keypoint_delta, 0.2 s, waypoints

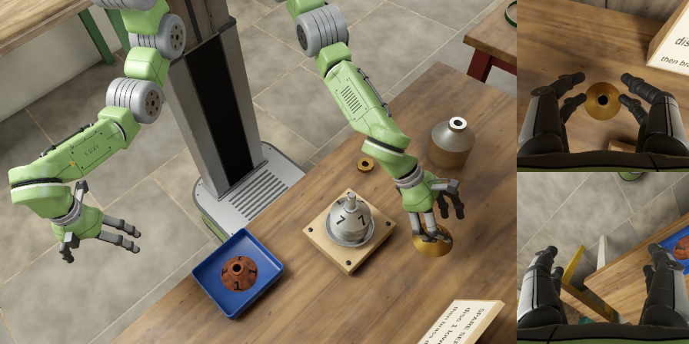R -454 785 387, 0 100 0, 100 0 9, 126, tips 18 -74 147, 18 74 147, -18 74 147, -18 -74 147. L 296 861 423, 53 76 -36, -57 0 -82, 51, tips 19 33 146, 18 -33 147, -18 -33 147, -18 34 147. Base. Camera 943, -11 81 57, 99 14 0

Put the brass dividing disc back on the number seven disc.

R500500500t500500500i500500500m500500500r500500500 L500505499502499505496499496t500497500i500504500m500504500r500496500 B500500500
